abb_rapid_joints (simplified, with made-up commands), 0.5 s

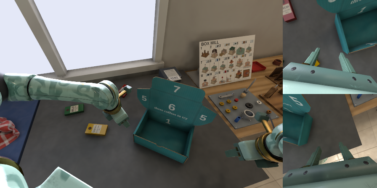R joints 62 52 -74 120 86 -94 65, 431 -192 151, 24 12 -96, 50 -87 1, 57. L joints 64 62 -85 124 75 -82 60, 404 251 119, 27 -7 -96, -50 -86 -8, 64. Torso joints 372. Base. Head 25 46. Camera 128 34 630, 63 29 -72, 42 -91 0
T_ROB_R: MoveAbsJ [61.6,51.7,-73.6,120.2,85.6,-94.0,64.6], v10, fine, tool0;
T_ROB_R: g_MoveTo 57.4;
T_ROB_L: MoveAbsJ [64.0,62.3,-85.3,124.3,75.4,-82.2,60.3], v10, fine, tool0;
T_ROB_L: g_MoveTo 63.6;
Set_torso [371.7];
Set_base [0.0,0.0,0.0];
Set_head [24.6,45.9];

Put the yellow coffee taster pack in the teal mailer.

T_ROB_L: MoveAbsJ [64.8,73.7,-86.9,118.7,92.7,-83.9,3.6], v300, fine, tool0;
T_ROB_L: g_MoveTo 87.6;
Set_base [0.1,0.0,0.0];
